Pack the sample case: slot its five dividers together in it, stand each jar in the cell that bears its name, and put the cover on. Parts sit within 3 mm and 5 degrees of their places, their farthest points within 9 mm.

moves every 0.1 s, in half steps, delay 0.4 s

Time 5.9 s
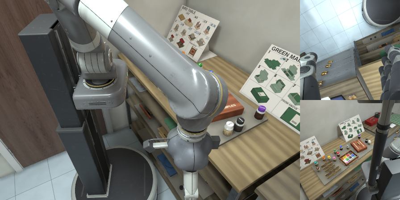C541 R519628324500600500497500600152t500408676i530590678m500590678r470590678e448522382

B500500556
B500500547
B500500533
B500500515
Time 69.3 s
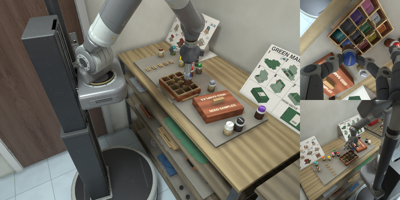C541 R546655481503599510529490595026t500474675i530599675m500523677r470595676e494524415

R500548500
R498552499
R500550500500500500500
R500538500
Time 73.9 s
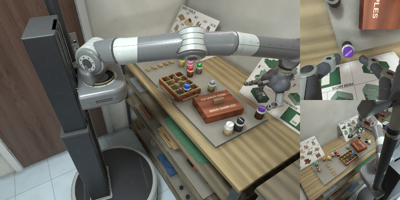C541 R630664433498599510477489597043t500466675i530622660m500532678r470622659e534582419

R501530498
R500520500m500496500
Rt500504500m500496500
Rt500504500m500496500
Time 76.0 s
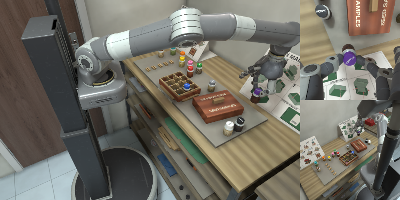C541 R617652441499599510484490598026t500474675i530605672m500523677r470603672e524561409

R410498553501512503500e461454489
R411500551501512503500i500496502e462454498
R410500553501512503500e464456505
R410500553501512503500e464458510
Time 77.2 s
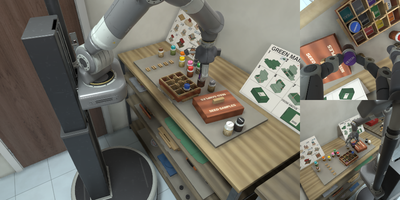C541 R558652477502599510513489599026t500474675i530595676m500523677r470595676e498528411

R416500551500512500500e471474536
R418500550500512500500
R440508537501508503500
R469518518
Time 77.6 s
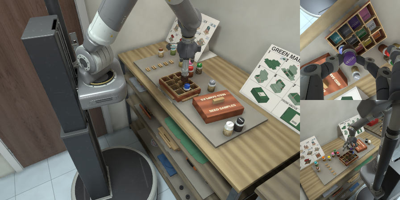C541 R536652490503599510524489597026t500474675i530595676m500523677r470595676e490520420

R489518506
hold
hold
hold
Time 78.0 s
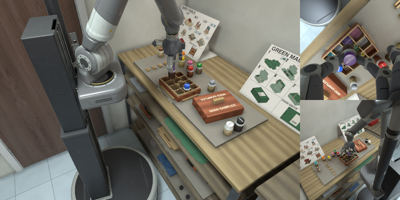C541 R525654496503599510529490595026t500474675i530595677m500523677r470595676e487517427

R502514501498500499500
R501530503496500499500
R499540502496500499500
R500546500
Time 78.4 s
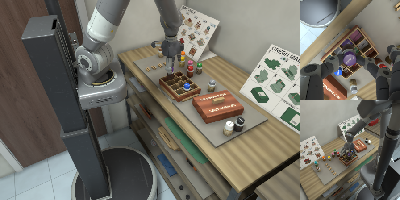C541 R524655496503599510529489595026t500474675i530595677m500523677r470595676e488518427

R498550499
R500550500
R500538500
R500524500t500509497m500488496
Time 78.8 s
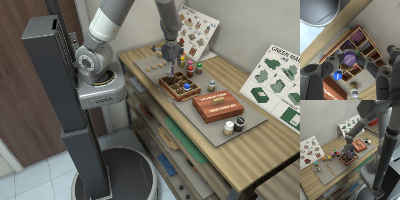C541 R525663497503600508529491595026t500474675i530595677m500523677r470595676e494521431

R499512497t500503499m500496499
R500504500t500499500m500501500
Rt500498500m500502500
Rt500496500m500503500
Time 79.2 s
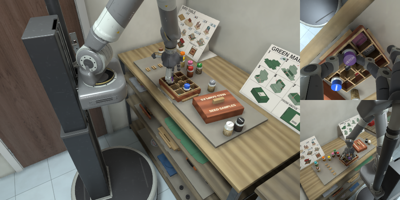C541 R525672497504600508529491595026t500474675i530595677m500523677r470595676e500525435

Rt500496500m500504500
Rt500494500i500515492m500506500r500514492
Rt500496500i500520488r500517491
Ri500521487r500517490
R500498500i500516489m500502500r500516489
R500484500i500511492r500512491
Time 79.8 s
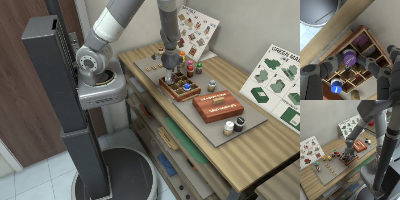C541 R525673497504600508529491595035t500469675i530595676m500527678r470596676e500525436

R499468502r500509492
R496454520i500503497
R497452542r500504496
R494470571r500505496e506504524
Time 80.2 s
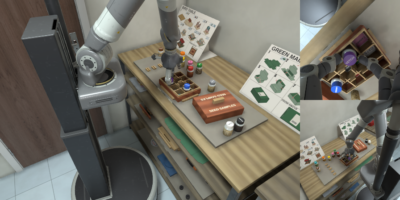C541 R525672497504600508529491595042t500466676i530620661m500532678r470618663e499524435

R491490593i500501499e527518545
R492500602r500504496
R490500601
R488498601502500501500
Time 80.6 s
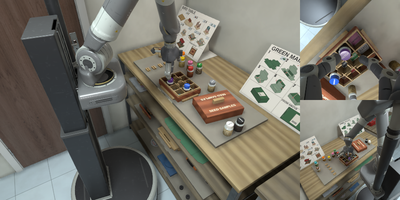C541 R524662506504600508529491595042t500466676i530624657m500532678r470621660e496522437

R490498601
R492500602503500499500
R490500601e518532563
R488498601503500499500
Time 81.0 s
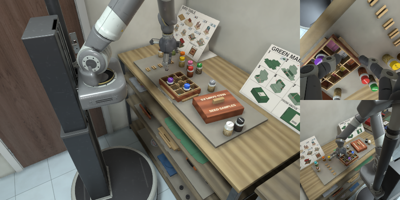C541 R522662526503600508529492595042t500466676i530625657m500532678r470624657e503528451

R491500600
R491500600
R490498601
R491498600503500499500
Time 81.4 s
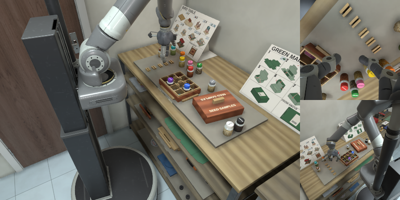C541 R519662548503600508529491595042t500466676i530625657m500532678r470625656e507535466

R491498600e498546566
R492500598
R493502590503500499500
R492506564
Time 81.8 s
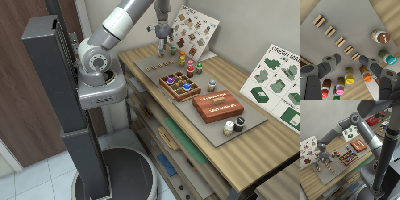C541 R517662574503600509529491595042t500466676i530625657m500532678r470625656e507544482

R496510537
R501506513
R501502503
hold
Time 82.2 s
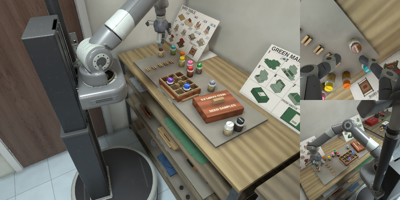C541 R515663593503600509529490595042t500466676i530625657m500532678r470625656e504554496

hold
R501510496
R500522494502498501500
R500534494
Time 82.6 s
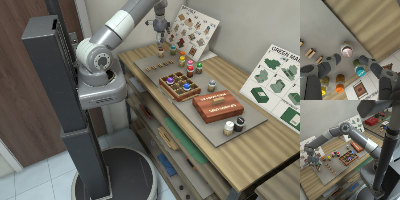C541 R515664595504599510529490595042t500466676i530625657m500532678r470625656e504555498

R501538496t500503500m500496500
R501534498t500504500
R500526500t500504500m500496500
R500512500t500504500m500496500
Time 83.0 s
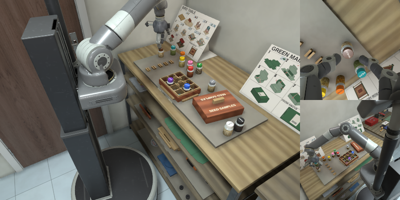C541 R515667594503599511528489595042t500466676i530625657m500532678r470625656e505557498

Rt500504500m500496500
Rt500504500m500496500
Rt500504500m500496500
Rt500499500m500501500
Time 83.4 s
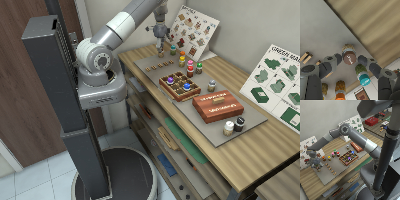C541 R515674594503599511528489595034t500470675i530625657m500528678r470625656e506560499

Rt500503499i500498502m500494498r500498502
R500496500t500507498i500493506m500487496r500493506
R500484500t500511496i500493506m500483494r500493506
R500464500i500492506r500492506
R501432498t500512497i500492506m500485495r500492506e496472483
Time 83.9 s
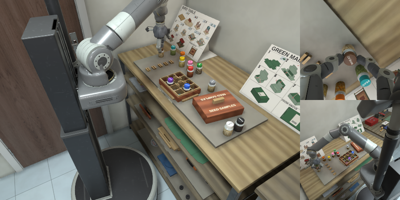C541 R515674594503599511528489595028t500473676i530624658m500524677r470624657e506560499

R502410494t500511497i500492506r500492506
R511416472i500492505r500492505
R519436445i500492505m500484495r500492505
R531464420i500492505r500492505
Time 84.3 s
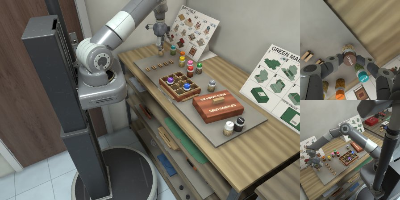C541 R516663594503599511528489595026t500474675i530614666m500523677r470614665e505556497

R536488407i500492505r500492505
R538500403i500492504r500492505e519468424
R539502401r500493503
R539500401
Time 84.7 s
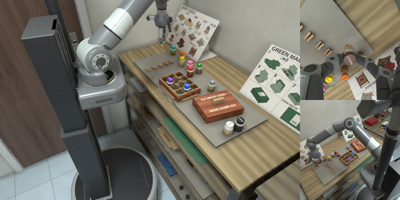C541 R520651583504599511528488595026t500474675i530605671m500523677r470606671e505544485

R537500401i500496501r500497501
R536500402
R538500403
R541500402e499484431
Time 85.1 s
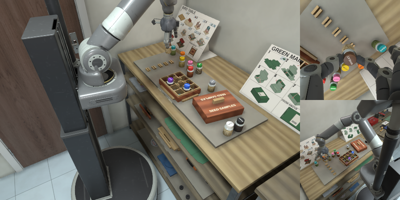C541 R528652561504599511528488595026t500474675i530597675m500523677r470597675e508536468

R539502401e497488430
R539502401e491488434
R536500402e490488438
R536498402
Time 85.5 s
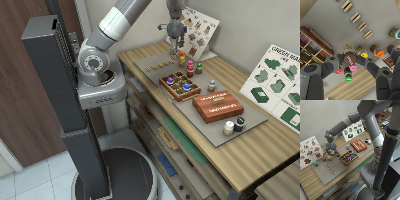C541 R538652536503599511528488595026t500474675i530594676m500523677r470596676e507531452

R539500401
R538502403
R538500403
R537500405
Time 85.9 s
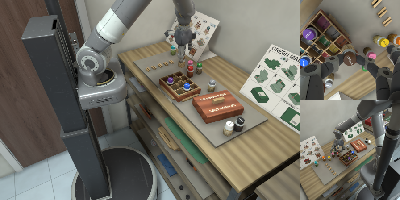C541 R545652517503599511528488595026t500474675i530594676m500523677r470596676e504528437

R535502411e492504450
R524512439
R512520468
R504516491
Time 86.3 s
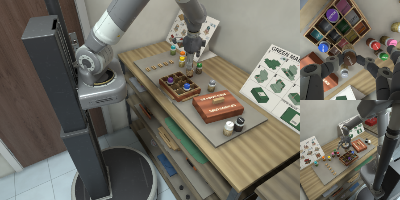C541 R554652495503599511528488595026t500474675i530594676m500523677r470596676e501527425

hold
hold
R500498500
hold
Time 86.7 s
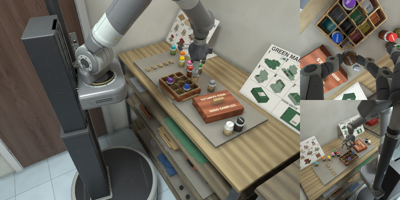C541 R557655486503599511528489595026t500474675i530594676m500523677r470596676e501528419

hold
R500514500
R500530500497500501500
R499540502
R499546502
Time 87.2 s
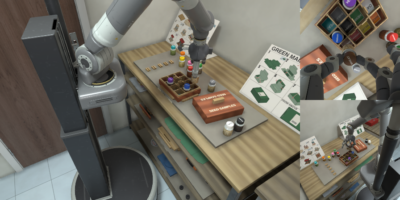C541 R557655486503599511528489595026t500474675i530594676m500523677r470596676e501528420

R498550499
R498548499
R500538500
R500524500t500508497m500488496r500499500
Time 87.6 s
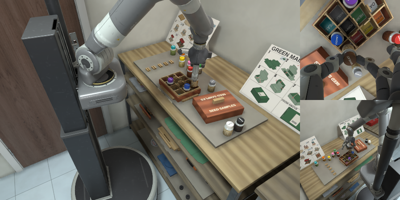C541 R557663487502600510528490595026t500474675i530594676m500523677r470596676e506532422

R498512499t500503499m500496499
R500504500t500499500m500501500r500501500
Rt500498500m500502500r500501500
Rt500497500m500503500
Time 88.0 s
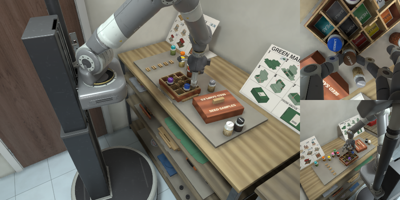C541 R557672487502600510528490595026t500474675i530594676m500523677r470595676e511536423

Rt500496500m500504500
Rt500493500i500514493m500506500r500514492
Rt500495500i500517491r500517490
Ri500521488r500519488
R500498500i500514490m500502500r500514490
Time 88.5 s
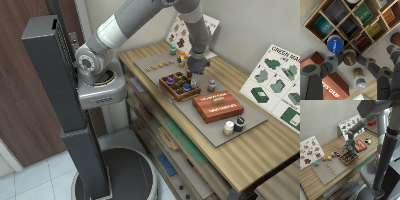C541 R557673487503600510528490595033t500471675i530594676m500527678r470596676e511536423

R498486499i500512491r500511492
R502470501i500509493r500508494
R514454501i500506496r500505496e486490486
R533450502i500503498
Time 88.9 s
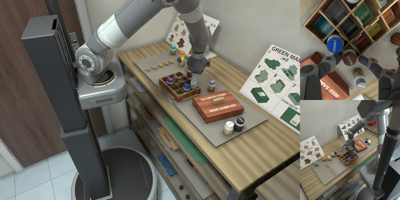C541 R557672487503600510528490595042t500466676i530617663m500532678r470618662e511536423

R564468508r500501499
R586490512
R592502512
R584502511
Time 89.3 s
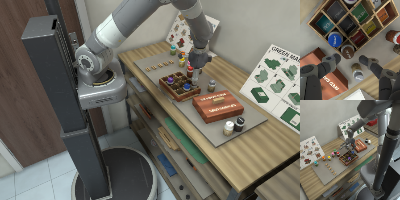C541 R561664487503599510528490595043t500466676i530625657m500532678r470624658e508534421

R557506507501502498500
R533512504
R513510501501500498500
hold
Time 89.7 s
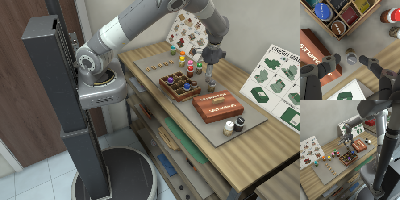C541 R581663490502600510529490595043t500466676i530625657m500532678r470624657e517543424

hold
hold
hold
hold
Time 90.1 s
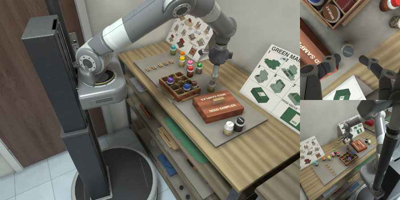C541 R584664490503599510529490595043t500466676i530625657m500532678r470624657e519546425

R500510500
R498520499
R498530499
R498536499t500504500m500496500
R498534499e512520496
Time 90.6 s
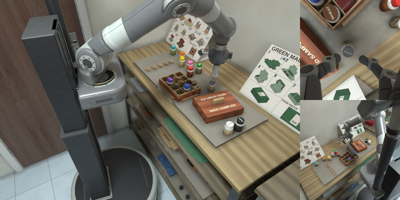C541 R584665490503599510529490595043t500466676i530625657m500532678r470624657e519546425

R500526500t500504500m500496500
Rt500504500m500496500
R500502500t500504500m500496500
Rt500504500m500496500
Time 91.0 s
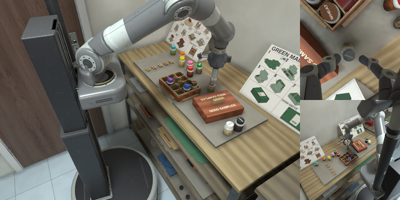C541 R583672490503599510529490595038t500468675i530625657m500530678r470624657e522550425

R500500500t500504500m500496500
Rt500499500m500500501
Rt500503499i500499501m500494498r500499501
R500498500t500507498i500495504m500487496r500493506
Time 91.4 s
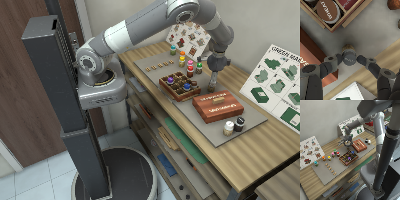C541 R583674490503599510529490595031t500472675i530625657m500526678r470624657e522551425

R500484500t500511497i500492507m500483494
R500464500i500493506r500492506
R500436500t500512496i500492506m500484494r500492506
R496416499i500491506r500492506
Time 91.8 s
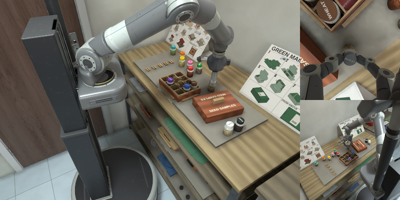C541 R583674490503599510529490595027t500473675i530621660m500523677r470621660e522550425

R475416497i500493505r500492505
R448432495i500492505r500492505
R422460495i500492505r500492505e447448481
R406486493r500492505e447454481
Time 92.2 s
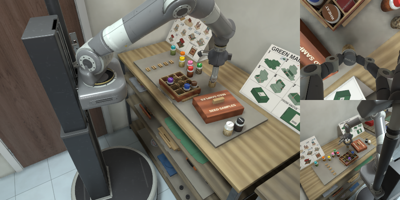C541 R583658490503599510529489595026t500474675i530611668m500523677r470612667e517543425

R398500492i500495503r500493504e447454488
R398502492e445456493
R398500492e441458496
R400500493i500498501r500498501e441460498
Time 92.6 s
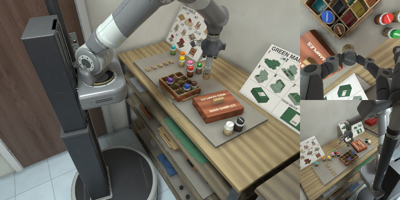C541 R568651489504599510529489595026t500474675i530604672m500523677r470603673e505531421

R402500492
R409502492
R438512495
R468520498
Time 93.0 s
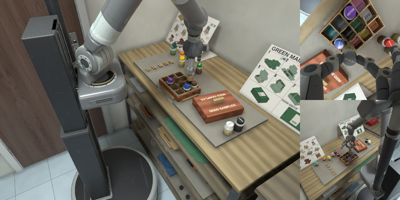C541 R542651487504599510529489595026t500474675i530600674m500523677r470598675e492521421

R492514499
R498504499
hold
hold
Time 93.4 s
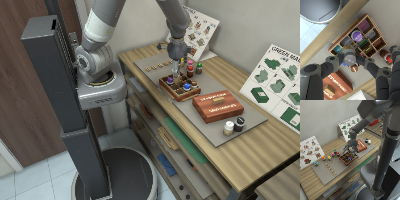C541 R530654486504599510529489595026t500474675i530600675m500523677r470598675e484517423

R501514503498500499500
R499530502496500499500
R497542501
R498548499
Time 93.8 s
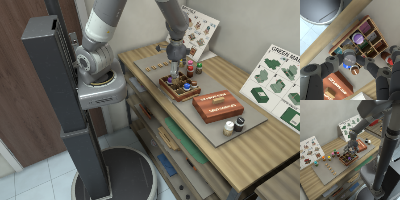C541 R530654486503599510529489595026t500474675i530600675m500523677r470598675e485517422

R500550500
R500550500
R500538500
R498524499t500509497i500499500m500488496r500499500
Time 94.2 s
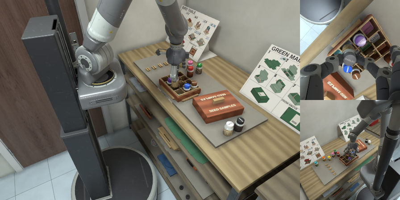C541 R530665486503600508529491595026t500474675i530600675m500523677r470598675e491520426

R498512499t500503499m500496499
R500504500t500499500i500501500m500501500r500501500
Rt500498500i500501500m500502500r500501500
Rt500496500m500503500
